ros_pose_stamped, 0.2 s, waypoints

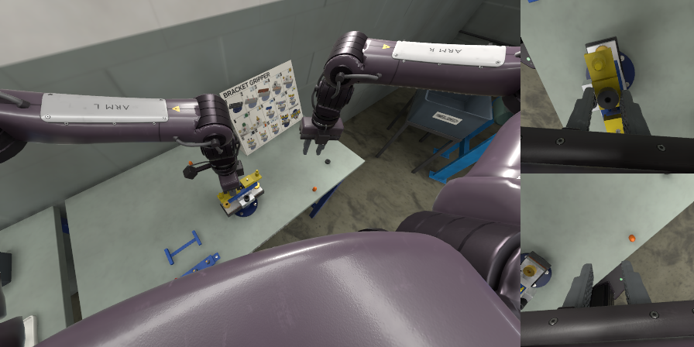R 433 -301 231, -1 0 -100, -34 -94 0, 33. L 404 -13 181, 1 0 -100, 100 2 1, 30. Base. Camera 123 -23 678, 52 -16 -84, -30 -96 0
right_pose: {position: {x: 0.4331, y: -0.3005, z: 0.2313}, orientation: {x: -0.985, y: 0.171, z: 0.003, w: 0.001}}
right_gripper: {position: 0.0333}
left_pose: {position: {x: 0.4043, y: -0.0131, z: 0.1807}, orientation: {x: 0.700, y: 0.714, z: 0.003, w: 0.003}}
left_gripper: {position: 0.0304}
base: {forward: 0.0000, left: 0.0000, turn_left: 0.000}

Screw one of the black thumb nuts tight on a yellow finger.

right_pose: {position: {x: 0.4335, y: -0.3003, z: 0.2312}, orientation: {x: -0.985, y: 0.171, z: 0.003, w: 0.001}}
left_pose: {position: {x: 0.4050, y: -0.0130, z: 0.1811}, orientation: {x: 0.512, y: 0.859, z: 0.003, w: 0.002}}
